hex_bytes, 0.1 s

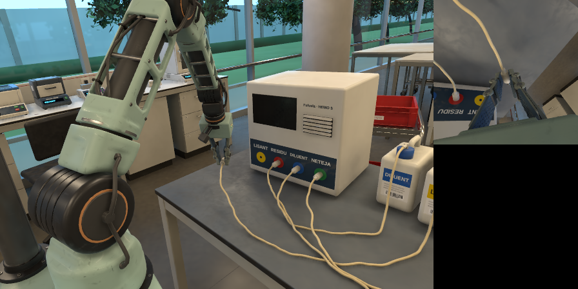R -14 413 915, 6 94 35, -97 -2 24, 17. Base. Camera 532, -3 36 93, 100 8 0

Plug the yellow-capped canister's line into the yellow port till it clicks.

74771D86A8917F998AFF6800800800
